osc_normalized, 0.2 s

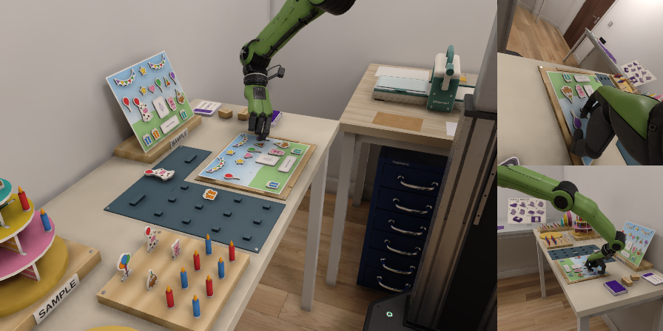R -30 -616 9, 12 -11 -99, 81 58 3, 13, tips 17 27 108, 18 65 107, 7 45 65, -10 42 58. Base. Camera 917 -229 522, -79 -35 -51, -40 92 -1

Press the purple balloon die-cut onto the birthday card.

[-0.057, -0.048, -0.007, -0.046, 0.077, -0.011, 0.74, 0.000, 0.000, 0.000, -0.006, 0.002, 0.001, 0.000, 0.004, 0.018, 0.000, -0.002, 0.023, 0.000, 0.000, 0.000]
